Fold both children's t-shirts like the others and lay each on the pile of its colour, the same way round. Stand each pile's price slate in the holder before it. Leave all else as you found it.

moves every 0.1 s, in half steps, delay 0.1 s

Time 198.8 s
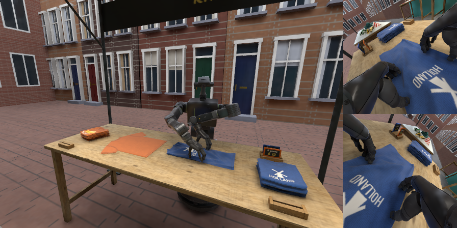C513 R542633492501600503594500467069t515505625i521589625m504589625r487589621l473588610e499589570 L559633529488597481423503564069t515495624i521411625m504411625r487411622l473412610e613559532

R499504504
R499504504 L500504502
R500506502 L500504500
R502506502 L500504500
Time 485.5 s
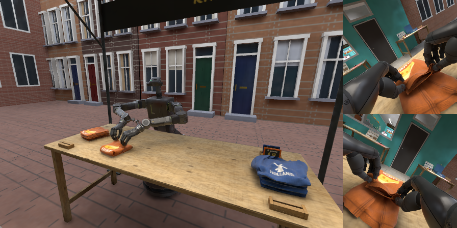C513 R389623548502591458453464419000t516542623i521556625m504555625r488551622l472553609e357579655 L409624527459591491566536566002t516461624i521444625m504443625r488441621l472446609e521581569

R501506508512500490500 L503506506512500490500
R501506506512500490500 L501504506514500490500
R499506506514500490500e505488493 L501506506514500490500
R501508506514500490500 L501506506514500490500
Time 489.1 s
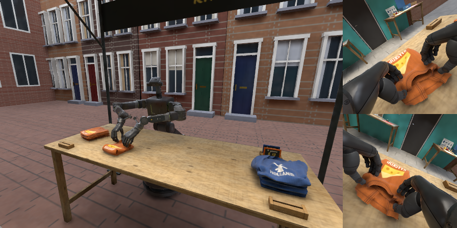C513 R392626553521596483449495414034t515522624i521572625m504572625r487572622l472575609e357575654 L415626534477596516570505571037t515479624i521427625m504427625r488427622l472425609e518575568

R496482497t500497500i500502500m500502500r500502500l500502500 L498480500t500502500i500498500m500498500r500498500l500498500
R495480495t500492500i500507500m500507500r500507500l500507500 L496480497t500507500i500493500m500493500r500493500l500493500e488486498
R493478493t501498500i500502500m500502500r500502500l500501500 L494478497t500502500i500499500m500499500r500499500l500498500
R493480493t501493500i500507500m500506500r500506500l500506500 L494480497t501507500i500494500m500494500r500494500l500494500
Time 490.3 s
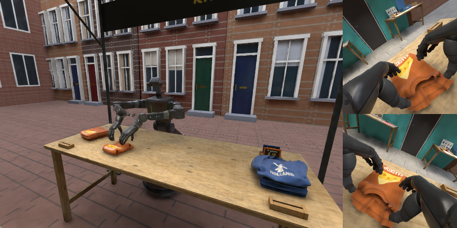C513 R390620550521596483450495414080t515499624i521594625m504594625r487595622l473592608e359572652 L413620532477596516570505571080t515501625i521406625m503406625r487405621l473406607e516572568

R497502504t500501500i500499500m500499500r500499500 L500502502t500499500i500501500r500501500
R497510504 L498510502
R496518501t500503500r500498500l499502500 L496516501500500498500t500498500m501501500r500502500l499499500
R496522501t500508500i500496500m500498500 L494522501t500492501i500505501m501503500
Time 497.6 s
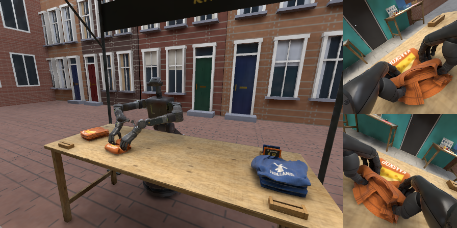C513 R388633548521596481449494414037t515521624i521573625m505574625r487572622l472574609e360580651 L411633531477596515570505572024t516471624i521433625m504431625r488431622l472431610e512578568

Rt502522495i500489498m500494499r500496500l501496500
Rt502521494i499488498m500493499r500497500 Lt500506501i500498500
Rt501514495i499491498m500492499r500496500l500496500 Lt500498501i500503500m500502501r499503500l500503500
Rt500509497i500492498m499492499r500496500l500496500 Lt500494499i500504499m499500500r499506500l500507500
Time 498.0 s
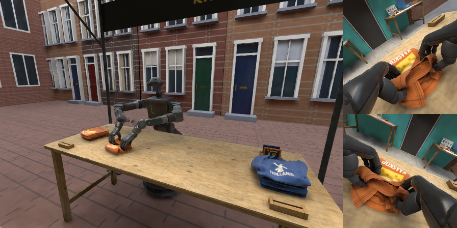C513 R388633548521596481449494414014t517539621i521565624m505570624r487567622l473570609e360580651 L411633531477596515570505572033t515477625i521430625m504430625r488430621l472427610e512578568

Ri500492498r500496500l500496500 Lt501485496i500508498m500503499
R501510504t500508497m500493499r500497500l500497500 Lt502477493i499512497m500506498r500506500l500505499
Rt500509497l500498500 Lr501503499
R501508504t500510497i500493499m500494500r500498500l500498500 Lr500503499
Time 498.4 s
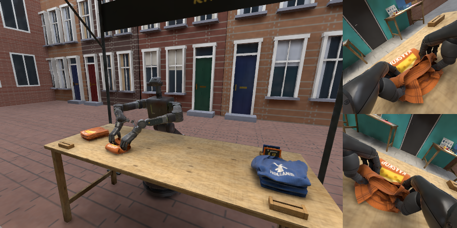C513 R388633548521596481449494414012t517538621i521563624m505567624r487563622l472565609e360580651 L411633531477596515570505572011t516462621i520437624m504435623r488434621l472434609e512578568

Ri500492498 Lt501489497i500508498m500503500l500502500
Rt501511496i500491498m500493499r500498500l500498500 Li500509498m500504500r500501500
Rt501512496m500493499r500498500l500498500 L501510504t501489496i500510498r500501500l500503500
Lt501488495m500505499
Ri499491498m500493499 Lt501487495i500511497l500503500
Rt500513495i499490497m500492498r500498500l500499500 L503510505m500505499
Rl500498500
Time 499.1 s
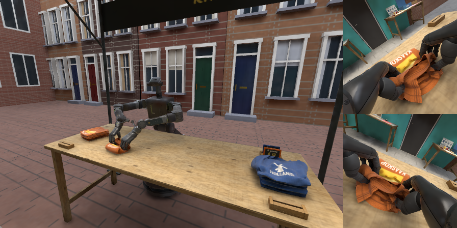C513 R388633548521596481449494414010t517539622i521562625m504565625r487560622l472562609e360580651 L411633531477596515570505572008t516461622i521439625m504437624r488434621l472439609e512579568

Ri500489497 Lt501486495i499511497m500505499
Ll500501500
Rr500499500
Rt500514495m500493499 Lt501485494i499512496m500505499
Lm500506499l500501500
R501502504r500499500l500499500 L503504505
R501492504t501515494i499489496m500492498 L504494503i500512496
R499482504i499488496r500499500 L504482501502502498500t501484494
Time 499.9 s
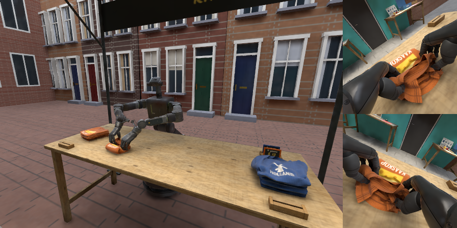C513 R388633548521596482449495414009t517539622i522562625m504563625r487558622l472560609e360579651 L411633531478596515570505572008t516461622i520439625m504438625r488435621l472441609e512578568

R498470502502498498500r500499500l500499500 L502472500502502498500i500512496r500501500
R496462501t500516494r500499500 L500462498m500505498l501501500
R494458499 L499458496t501484494i499513496m500506498r500501500
R493458495m500494498r500499500l500499500 L495456491
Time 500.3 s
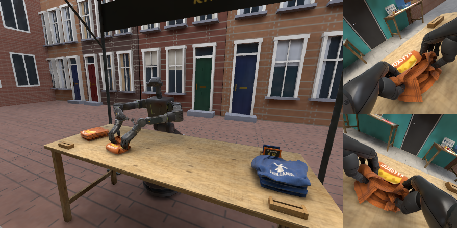C513 R388626548521596483449496414007t517539622i521562625m504561625r487557622l472559609e359576652 L411626530479596516570504571007t516461622i521439625m504439625r488436621l473442609e512576568

R490456488 L490456488r500501500
R488456484i499487496 L486454486t501483493l500501500
R486452486e512474490 L486452486r500501500
R491450491r500499500 L491452493
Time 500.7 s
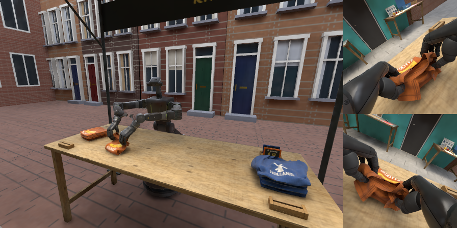C513 R385617545522596484449497414007t517539623i521561625m504561625r487556622l472558609e361572650 L409617527479596517570503571007t516461623i521440626m504439625r488437621l473443609e509573568

R496448497t501517494m500493498l500499500 L494448499r500501500e486474502
R500448502 L498446500
R500444502t501517493 L500444502r500501500
R500446502t501518493i499486496m501493497r500499500l501499500 L500448502
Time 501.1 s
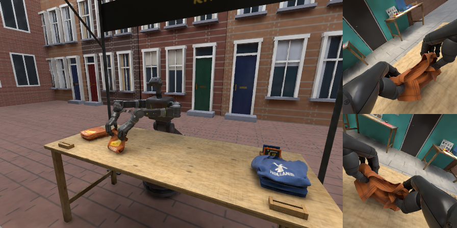C513 R385608544522596483449496414007t517539623i521562626m504561626r487555622l472557609e362567650 L408608526479596516570503571007t516461623i520440626m504439625r488437621l473443609e507568568

R500448502 L500446502r500501500
R499450504m501492497r500499500 L499450504i500513495
R501450504i500485495m500492497r500499500l500499500 L501450506m501506498r500501500
R503452506t501519492 L503452506
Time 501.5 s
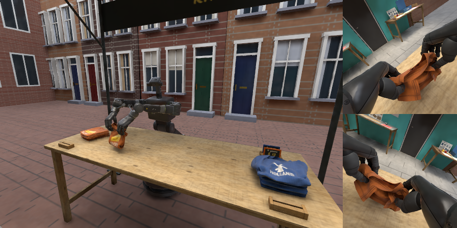C513 R385598544522596483449496414007t517539623i520561626m504560626r487554622l473556609e363562649 L408598526479596517570503571007t516461623i521440625m504439625r488438621l473443609e506563569

R505456509r500499500 L507454509r500501500
R507460511l500499500e506476501 L507458511t501482493r500501500e501476504
R507462511 L507462511
R507466511 L507466511r500501500
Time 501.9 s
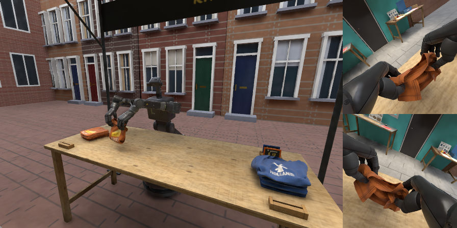C513 R386588546522596483449496414007t517539623i521561626m504560626r487553622l473555609e364557650 L409589528479596516570504571006t517461623i521440625m504439625r488439621l473443609e507559570

R505470511 L507472511l500501500
R505480509 L505478509r500501500
Lr500502500
R501496504
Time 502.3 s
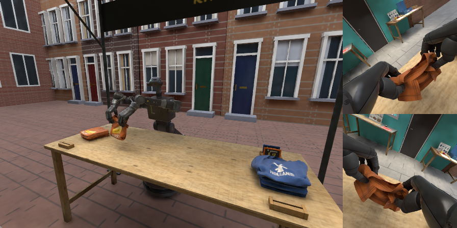C513 R387585547522596483449496414007t517539623i522561626m504560626r487553622l473555609e364556651 L410585529479596516570504571006t517461623i521440625m504439625r488439621l473444609e508557570

hold
Lr500502499
hold
hold
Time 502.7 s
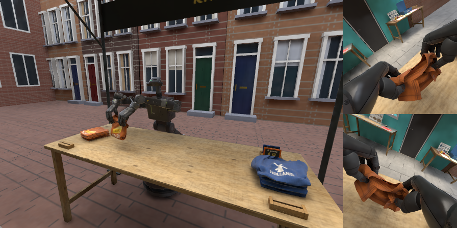C513 R387584547522596483449496414007t517539623i522561626m504560626r487553622l473555609e364556651 L410585529479596517570503571006t517461623i521440625m504439625r487441621l473444609e508557570

hold
hold
hold
hold
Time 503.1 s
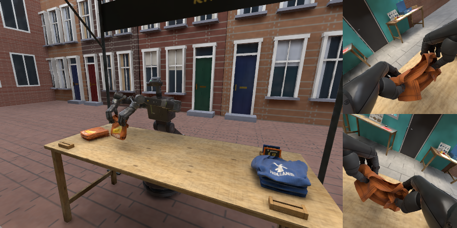C513 R387584547522596483449496414007t517539623i522561626m504560626r487553622l473555609e364556651 L410585529479596517570503571006t517461623i521440625m504439625r487441621l473444609e508557570

hold
hold
hold
hold
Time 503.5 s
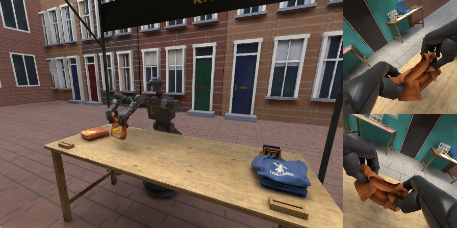C513 R387585547522596483449496414007t517539623i522561626m504560626r487553622l473555609e364556651 L410585529479596517570503571006t517461623i521440625m504439625r487441621l473444609e508557570

hold
hold
hold
hold
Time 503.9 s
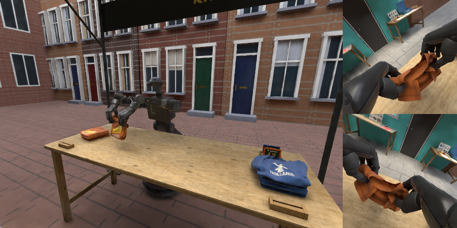C513 R387585547522596483449496414007t517539623i522561626m504560626r487553622l473555609e364556651 L410585529479596517570503571006t517461623i521440625m504439625r487441621l473444609e508557570

hold
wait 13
B500495500
B500486498
R495496505500500500500 B501474497
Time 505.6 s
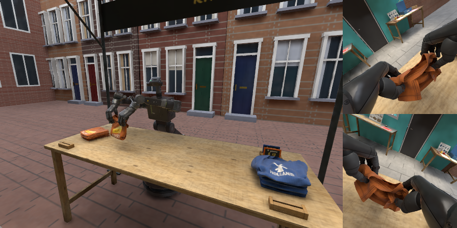C513 R386585548521596484449496414007t517539623i522561626m504560626r487553622l473555609e362556652 L409585530478596517570503571006t517461623i521440625m504439625r487441621l473444609e506557571

B501462496
B501451495
B501444494
Li499514495 B501438493
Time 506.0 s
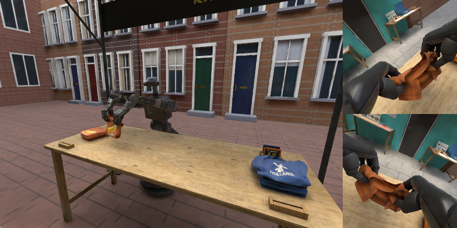C513 R366584560521596483448497415007t517539623i522561626m504560626r487553622l473555609e344556664 L389585542479596517572503570006t517461623i521440625m504440625r487441621l473444609e487557581

B501434493
R504498501 B501432492
B501434492
B501435493
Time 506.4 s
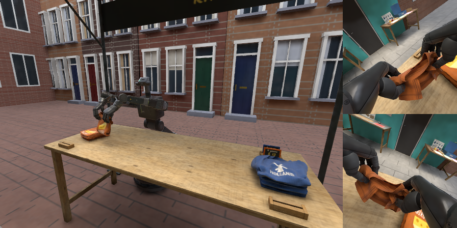C513 R342584574521596483446497416007t517539623i522561626m504560626r487553622l473555609e321556681 L365585556479596517573503568006t517461623i521440626m504440625r487441621l473444609e461557595

B502441494
B502448494
B501458495
B500467497
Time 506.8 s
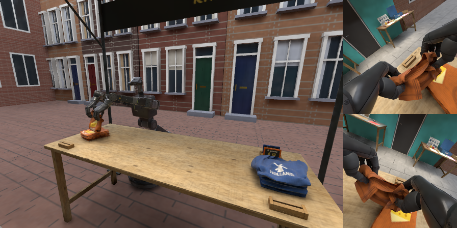C513 R319584589521596482445497417007t517539623i522561626m504560626r487553622l473555609e301556695 L341585570480596518574503567006t517461623i521440626m504440625r487441621l473444609e440557607

B500480498
B500491499
hold
hold
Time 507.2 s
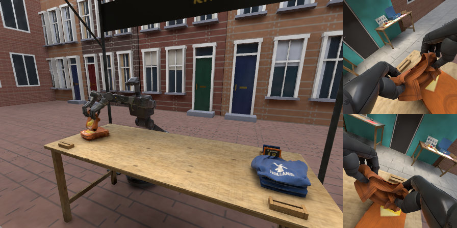C513 R313584594521596482444497417007t517539623i522561626m504560626r487553622l473555609e297556698 L335584575480596518574503567006t517461623i521440626m504440625r487441621l473444609e436557610

hold
hold
hold
hold
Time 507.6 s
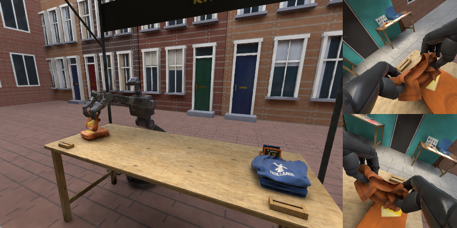C513 R313584594520596482444497417007t517539623i522561626m504560626r487553622l473555609e297556698 L335585575480596518574503567006t517461623i521440626m504440625r487441621l473444609e436557610

hold
hold
hold
hold
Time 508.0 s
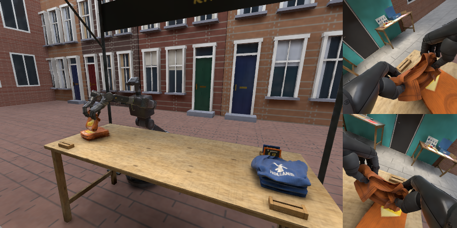C513 R313584594520596482444497417007t517539623i522561626m504560626r487553622l473555609e297556698 L335585575480596518574503567006t517461623i521440626m504440625r487441621l473444609e436557610

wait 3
R491498505 L493498507
R483498508498498502500 L484498510498498502500
R474500511 L478498513
R472500512496498501500 L476500513495498503500
R472502512495498503500 L476500513495498503500
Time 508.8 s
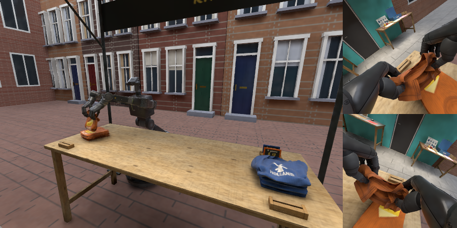C513 R310585595520596482445495416007t517539623i522561626m504560626r487553622l473555609e294557701 L332585576479596517574505567006t517461623i521440626m504440625r487441621l473444609e433557610

R472504512495498503500 L476504515495498503500
R474506513497496504500 L476504515495496503500
R472506512495496503500 L476506515497496504500
R476508513495498503500 L476506515495496503500
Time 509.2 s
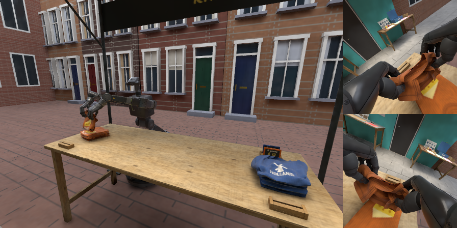C513 R303586597518596479448491415007t517539623i522561626m504560626r487553622l473555609e291559704 L326586578476596513572509569006t517461623i521440626m504440625r487441621l473444609e431557610

R478510515495498503500 L477510517495496503500
R480516515 L480514515495498503500m500506497
R480520513497498504500 L484518514495500503500
R482526512495500503500 L484526514495500503500e492504501
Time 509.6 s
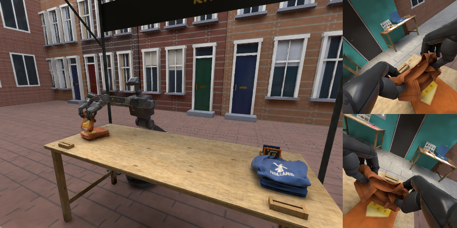C513 R299589599516596477449489415007t517539623i522561626m504560626r487553622l473555609e287561708 L322589581474596510570512570006t517461623i521440626m504440625r487441621l473444609e429559610

R486530514 L486532514e492506501
R492530515498500502500 L492530513e494510499
R498528516 L498528516e498514498
R505524519500500500500 L506524517e506512497
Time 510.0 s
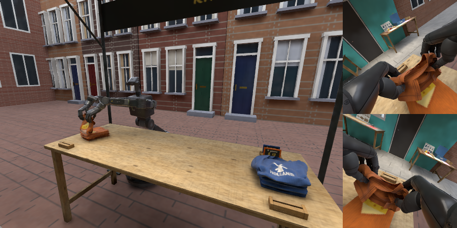C513 R296596601515596475449486415007t517539623i522561626m504560626r487553622l473555609e284565711 L320596583473596509570514570006t517461623i521440626m504440625r487441621l473444609e428560610

R513522522503500496500 L513522522502500500500
R517522525505500497500 L519522523504500499500
R519520523505500497500 L519520523505500497500
R519518521e495500507 L517518523503500496500
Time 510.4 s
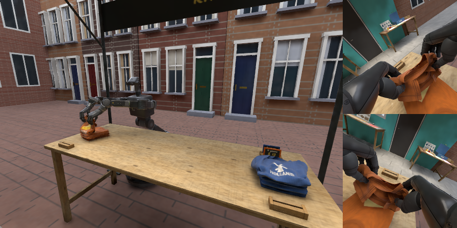C513 R299601606517596477449489415007t517539623i522561626m504560626r487553622l473555609e282567714 L322601588474596511570511570006t517461623i521440626m504440625r487442620l473444609e431562609

R517518521504500499500 L517518521503500496500
R515516520505498497500 L516516518505500497500
R514516518505498497500 L514516518505500497500
R512514516505500497500 L512514518505500497500
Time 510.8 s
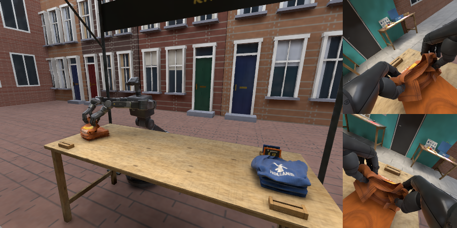C513 R302605609518596480449492414007t517539623i522561626m504560626r487553622l473555609e281567716 L325605591476596513570508570006t517461623i521440626m504440625r487442620l473444609e434563609

R510514516 L512512516505500497500
R510512514503500496500 L510510514
R509510511503500496500 L509510511502500498500
R507504507 L505506507
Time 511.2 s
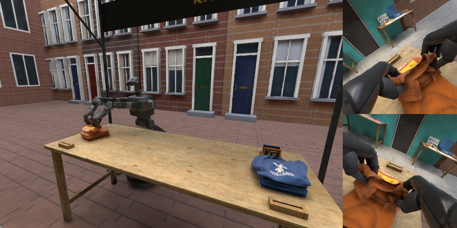C513 R304608612520596482448495414007t517539623i522561626m504560626r487553622l473555609e281568717 L327608594477596515571506571006t517461623i521440626m504440625r487442620l473444609e435564609

hold
L502498502
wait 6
R500498502 L500498500
R498502498502500498500 L498502498502500498500
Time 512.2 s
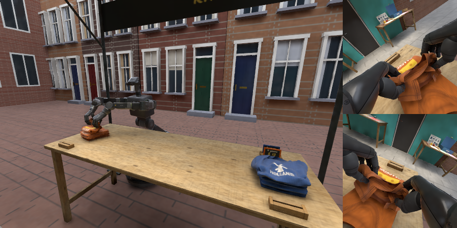C513 R305608612521596482448496414007t517539623i522561626m504560626r487553622l473555609e281569717 L328609594478596516571505571006t517461623i521440626m504440625r487442620l473444609e435564609

R497504495505500497500 L496504497505500497500
R497506494506500497500 L497506495507502495500
R495506495505500497500 L497506494505502495500
R495506495505500497500 L495506493505500497500
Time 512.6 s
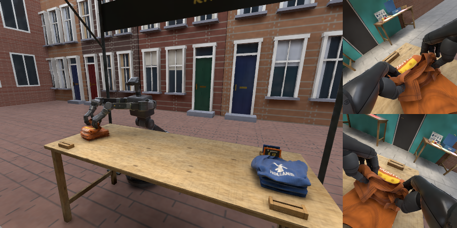C513 R304610611523596486448500414007t517539623i522561626m504560626r487553622l473555609e282569715 L327610593481596520571500570006t517461623i521440626m504440625r487442620l473444609e433565609

R495506495 L495504495
R495506495502500498500m501492496 L495504495502500498500
R495506495502500498500 L497506495502500498500
R495506495 L497506495
